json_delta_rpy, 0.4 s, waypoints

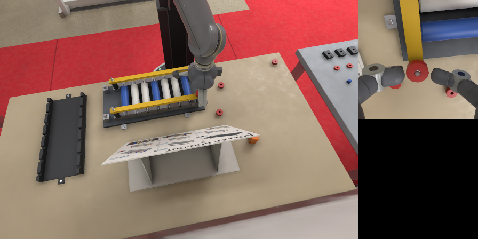R 562 29 943, -4 0 -100, -100 7 4, 33, tips 0 -30 158, 30 125 157, 0 27 160, -30 125 157. Base. Camera 988 -84 1594, -44 2 -90, 11 99 -3

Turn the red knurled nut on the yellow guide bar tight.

{"arm": {"position": {"x": 0.5, "y": -0.7, "z": -1.3}, "rotation": {"roll": 0.0, "pitch": 0.0, "yaw": -1.7}, "grip": 0.13, "thumb": {"thumb_x": 0.0, "thumb_y": 11.0, "thumb_z": 0.0}, "index": {"index_x": 0.0, "index_y": 0.1, "index_z": 0.3}, "middle": {"middle_x": 0.0, "middle_y": -5.0, "middle_z": 0.0}, "ring": {"ring_x": 0.0, "ring_y": 0.5, "ring_z": -0.5}}}
